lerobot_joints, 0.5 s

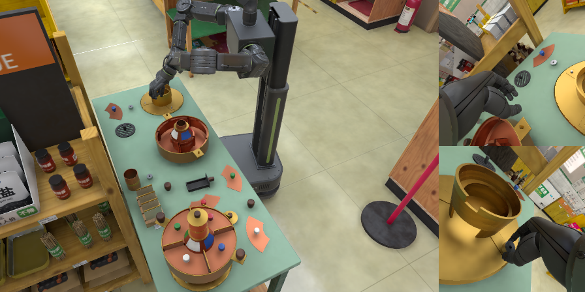R joints 85 47 -117 119 29 -58 88, 481 -139 29, 1 -1 -100, 98 18 1, 11, tips 11 23 105, 13 54 106, 5 38 58, -8 34 52, -18 35 47. L joints 121 32 -129 120 63 -65 107, 507 120 174, 0 0 -100, -98 -20 0, 16, tips 13 -25 105, 20 -54 105, 5 -53 105, -9 -34 56, -18 -33 50. Torso joints 666. Base. Camera 453 1388 1170, -13 -66 -74, -98 18 1
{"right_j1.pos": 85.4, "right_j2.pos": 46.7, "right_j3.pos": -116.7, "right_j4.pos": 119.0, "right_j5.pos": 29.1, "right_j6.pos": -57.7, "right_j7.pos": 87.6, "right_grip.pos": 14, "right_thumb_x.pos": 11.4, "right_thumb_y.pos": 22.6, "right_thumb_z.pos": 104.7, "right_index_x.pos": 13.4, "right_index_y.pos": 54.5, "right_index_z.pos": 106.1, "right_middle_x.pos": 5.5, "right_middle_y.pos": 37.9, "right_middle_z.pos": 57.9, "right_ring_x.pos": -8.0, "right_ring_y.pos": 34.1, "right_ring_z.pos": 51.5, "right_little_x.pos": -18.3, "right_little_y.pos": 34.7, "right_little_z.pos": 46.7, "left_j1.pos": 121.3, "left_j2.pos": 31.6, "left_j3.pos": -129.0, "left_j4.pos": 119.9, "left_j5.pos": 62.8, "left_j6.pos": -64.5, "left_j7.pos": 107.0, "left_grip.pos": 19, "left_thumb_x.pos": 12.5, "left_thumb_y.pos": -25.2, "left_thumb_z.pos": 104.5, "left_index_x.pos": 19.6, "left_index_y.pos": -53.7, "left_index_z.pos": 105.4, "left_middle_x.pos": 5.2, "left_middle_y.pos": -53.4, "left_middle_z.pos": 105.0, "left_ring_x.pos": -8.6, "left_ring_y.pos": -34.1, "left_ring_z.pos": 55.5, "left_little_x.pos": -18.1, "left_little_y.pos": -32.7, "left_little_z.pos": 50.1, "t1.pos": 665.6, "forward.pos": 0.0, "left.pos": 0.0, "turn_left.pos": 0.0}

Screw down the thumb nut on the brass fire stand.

{"right_j1.pos": 85.4, "right_j2.pos": 46.7, "right_j3.pos": -116.7, "right_j4.pos": 119.1, "right_j5.pos": 29.1, "right_j6.pos": -57.7, "right_j7.pos": 87.7, "right_grip.pos": 22, "right_thumb_x.pos": 7.1, "right_thumb_y.pos": 19.2, "right_thumb_z.pos": 104.1, "right_index_x.pos": 18.1, "right_index_y.pos": 57.8, "right_index_z.pos": 105.7, "right_middle_x.pos": 5.5, "right_middle_y.pos": 37.8, "right_middle_z.pos": 57.5, "right_ring_x.pos": -8.0, "right_ring_y.pos": 34.1, "right_ring_z.pos": 51.5, "right_little_x.pos": -18.1, "right_little_y.pos": 34.7, "right_little_z.pos": 46.3, "left_j1.pos": 121.3, "left_j2.pos": 31.6, "left_j3.pos": -129.0, "left_j4.pos": 119.9, "left_j5.pos": 62.8, "left_j6.pos": -64.5, "left_j7.pos": 107.0, "left_grip.pos": 20, "left_thumb_x.pos": 12.3, "left_thumb_y.pos": -25.3, "left_thumb_z.pos": 104.5, "left_index_x.pos": 19.6, "left_index_y.pos": -54.2, "left_index_z.pos": 105.5, "left_middle_x.pos": 5.3, "left_middle_y.pos": -53.8, "left_middle_z.pos": 105.0, "left_ring_x.pos": -8.7, "left_ring_y.pos": -33.4, "left_ring_z.pos": 54.9, "left_little_x.pos": -17.5, "left_little_y.pos": -33.0, "left_little_z.pos": 49.2, "t1.pos": 665.6, "forward.pos": -0.1, "left.pos": 0.1, "turn_left.pos": 0.0}
